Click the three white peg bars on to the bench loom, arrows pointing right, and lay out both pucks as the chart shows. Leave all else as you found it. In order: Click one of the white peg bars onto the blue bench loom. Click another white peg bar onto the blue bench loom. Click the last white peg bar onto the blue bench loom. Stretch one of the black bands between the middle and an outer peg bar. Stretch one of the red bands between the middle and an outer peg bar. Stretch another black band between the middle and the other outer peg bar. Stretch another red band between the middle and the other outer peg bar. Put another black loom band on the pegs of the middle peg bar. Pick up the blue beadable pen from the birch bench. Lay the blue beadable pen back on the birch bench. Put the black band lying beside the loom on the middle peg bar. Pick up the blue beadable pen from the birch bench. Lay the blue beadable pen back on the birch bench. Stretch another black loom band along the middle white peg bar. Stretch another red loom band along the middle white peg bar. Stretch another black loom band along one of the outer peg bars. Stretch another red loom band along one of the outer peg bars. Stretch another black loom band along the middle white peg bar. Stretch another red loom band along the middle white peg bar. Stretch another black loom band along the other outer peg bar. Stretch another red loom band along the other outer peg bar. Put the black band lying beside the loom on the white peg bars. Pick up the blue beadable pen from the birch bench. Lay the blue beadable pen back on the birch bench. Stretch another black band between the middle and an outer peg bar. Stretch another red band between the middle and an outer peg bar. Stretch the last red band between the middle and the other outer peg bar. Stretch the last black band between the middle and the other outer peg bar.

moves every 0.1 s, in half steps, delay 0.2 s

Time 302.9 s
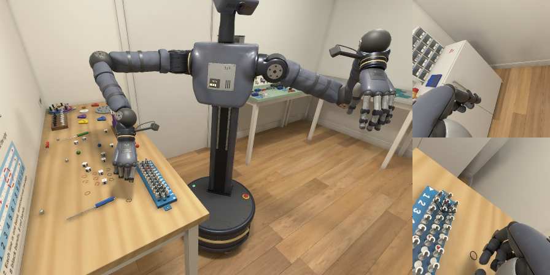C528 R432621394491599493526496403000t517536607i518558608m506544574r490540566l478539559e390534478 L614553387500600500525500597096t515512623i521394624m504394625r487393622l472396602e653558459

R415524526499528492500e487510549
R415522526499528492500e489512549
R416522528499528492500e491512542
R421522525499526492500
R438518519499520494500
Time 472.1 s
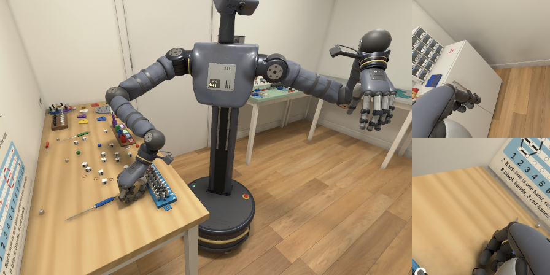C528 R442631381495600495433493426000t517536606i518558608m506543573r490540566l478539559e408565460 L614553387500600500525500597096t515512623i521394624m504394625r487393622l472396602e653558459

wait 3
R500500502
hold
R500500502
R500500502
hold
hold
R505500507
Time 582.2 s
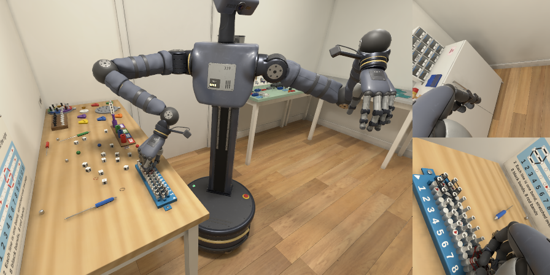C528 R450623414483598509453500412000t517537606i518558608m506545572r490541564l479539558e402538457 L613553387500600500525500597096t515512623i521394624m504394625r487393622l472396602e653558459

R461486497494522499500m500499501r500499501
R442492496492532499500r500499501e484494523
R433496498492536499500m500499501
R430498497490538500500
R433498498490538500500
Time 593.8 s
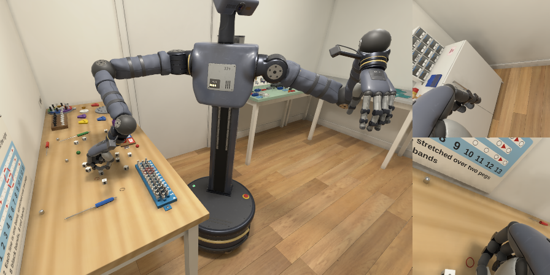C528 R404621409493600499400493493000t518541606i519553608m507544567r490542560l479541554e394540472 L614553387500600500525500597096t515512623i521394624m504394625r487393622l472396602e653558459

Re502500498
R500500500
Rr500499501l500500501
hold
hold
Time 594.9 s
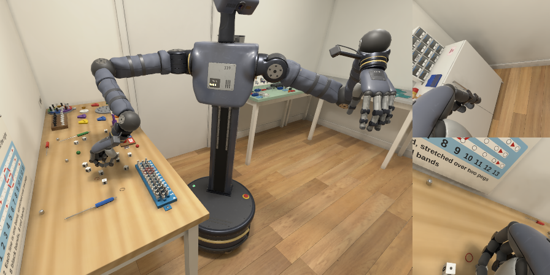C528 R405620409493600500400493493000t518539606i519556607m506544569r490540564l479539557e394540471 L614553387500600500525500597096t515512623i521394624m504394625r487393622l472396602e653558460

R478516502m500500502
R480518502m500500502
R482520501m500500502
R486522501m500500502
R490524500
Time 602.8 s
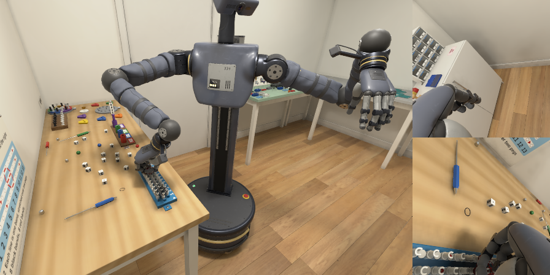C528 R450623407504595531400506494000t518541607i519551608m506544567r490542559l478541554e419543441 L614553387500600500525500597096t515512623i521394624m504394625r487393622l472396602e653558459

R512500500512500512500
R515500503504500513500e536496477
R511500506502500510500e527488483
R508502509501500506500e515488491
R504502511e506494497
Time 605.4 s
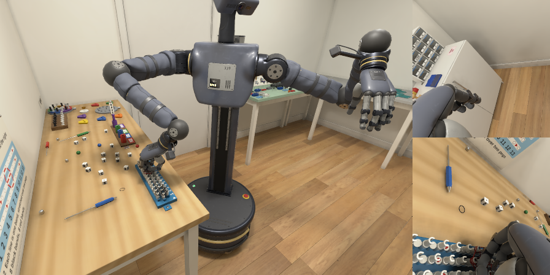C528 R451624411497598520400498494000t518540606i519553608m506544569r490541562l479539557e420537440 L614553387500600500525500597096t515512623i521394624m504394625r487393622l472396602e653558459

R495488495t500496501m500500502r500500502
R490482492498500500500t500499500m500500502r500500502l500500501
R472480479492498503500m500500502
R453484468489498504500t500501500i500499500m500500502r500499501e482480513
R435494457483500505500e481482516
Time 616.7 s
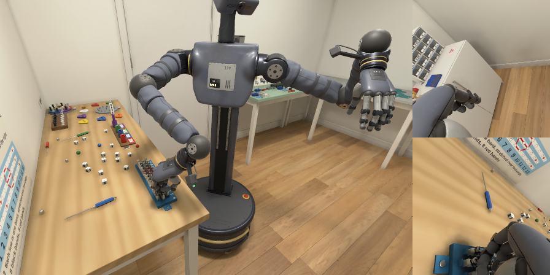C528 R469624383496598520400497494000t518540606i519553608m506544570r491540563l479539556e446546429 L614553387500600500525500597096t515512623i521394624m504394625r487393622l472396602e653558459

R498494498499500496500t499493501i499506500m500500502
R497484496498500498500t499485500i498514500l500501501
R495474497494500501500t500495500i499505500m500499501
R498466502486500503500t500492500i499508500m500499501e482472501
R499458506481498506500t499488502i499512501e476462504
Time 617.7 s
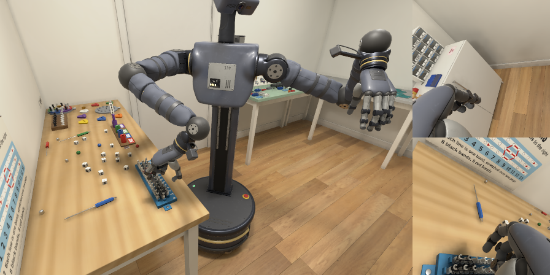C528 R468611387493600501401494489043t515508619i515588622m506544574r490540566l479539559e433535432 L614553387500600500525500597096t515512623i521394624m504394625r487393622l472396602e653558459

R465482574500470502500t500499501e434470541
R465482576500470502500e437470544
R465482576500470502500e440472548
R466482571500472502500e444474549
R469486565500474502500e450478548
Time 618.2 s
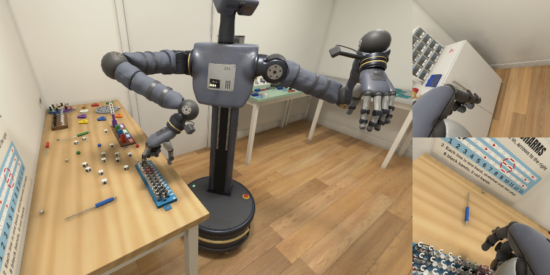C528 R458606405492600496407491463047t515505624i515589624m506544574r490540566l479539559e416528443 L614553387500600500525500597096t515512623i521394624m504394625r487393622l472396602e653558459

R476490549502480502500e461486540
R486492533502486502500e474490527
R493496516e490492512
R499498504500498500500
hold
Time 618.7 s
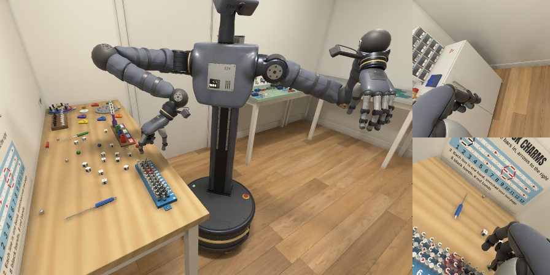C528 R452603419492600495416490446047t515504623i515589624m506544574r490540566l479539559e407524452 L613553387500600500525500597096t515512623i521394624m504394625r487393622l472396602e653558459

R500500500
hold
hold
hold
hold
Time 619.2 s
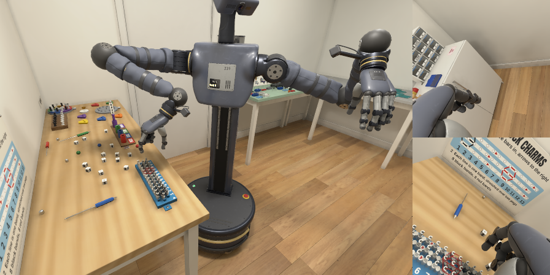C528 R452603419492600495416490446047t515504623i515589624m506544574r490540566l479539559e407524452 L614553387500600500525500597096t515512623i521394624m504394625r487393622l472396602e653558459

hold
hold
hold
hold
hold
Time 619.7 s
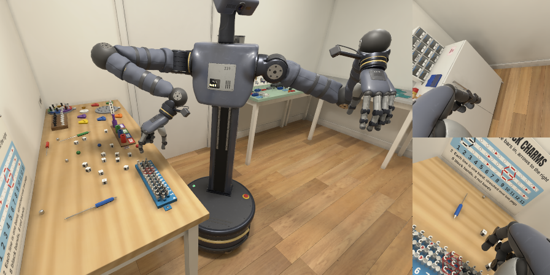C528 R452603419492600495416490446047t515504623i515589624m506544574r490540566l479539559e407524452 L614553387500600500525500597096t515512623i521394624m504394625r487393622l472396602e653558459

done
